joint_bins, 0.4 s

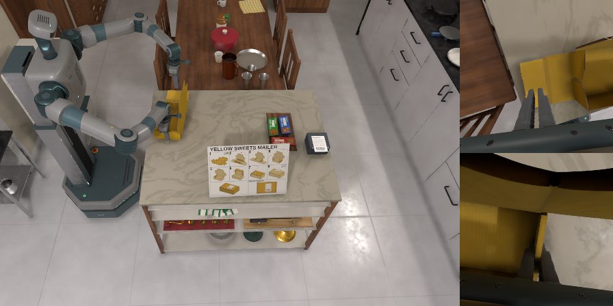R joints 84 31 -105 101 -98 74 -101, 586 -137 17, 0 0 -100, -12 -99 0, 9. L joints 81 42 -85 97 86 -85 47, 629 223 98, -2 -9 -100, -13 -99 9, 8. Torso joints 746. Base. Camera 859 -1394 1637, 5 57 -82, 100 -4 3

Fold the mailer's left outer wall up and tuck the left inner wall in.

128 128 128 128 128 128 128 8 111 139 126 110 130 151 97 18 128 128 128 128
